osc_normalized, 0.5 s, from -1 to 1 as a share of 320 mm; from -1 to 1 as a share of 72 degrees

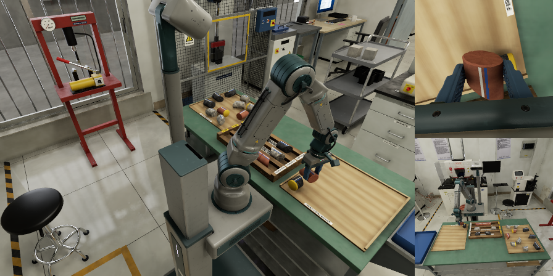R 408 -124 115, 0 -1 -100, -98 22 -1, 49. Base. Camera -386 -466 886, 46 65 -60, 81 -59 -1

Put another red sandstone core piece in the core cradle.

[-0.025, 0.439, 0.004, 0.001, -0.002, 0.054, 0.31, 0.000, 0.000, 0.000]
